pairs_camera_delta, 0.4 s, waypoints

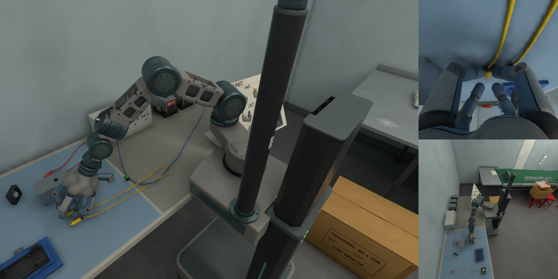R -473 238 800, -50 84 20, 1 24 -97, 27, tips 0 -23 157, 23 0 157, 0 23 157, -23 0 157. Base. Camera 735, 5 -78 -63

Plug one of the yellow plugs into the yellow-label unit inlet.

position x=+0 y=+2 z=+2 rotation rx=+0.1 ry=+0.1 rz=-0.1 grip=-27 thumb thumb_x=+0 thumb_y=+18 thumb_z=-8 index index_x=-27 index_y=+0 index_z=-15 middle middle_x=+0 middle_y=-26 middle_z=-14 ring ring_x=+27 ring_y=+0 ring_z=-14 | base forward=+0 left=+0 turn_left=+0.0
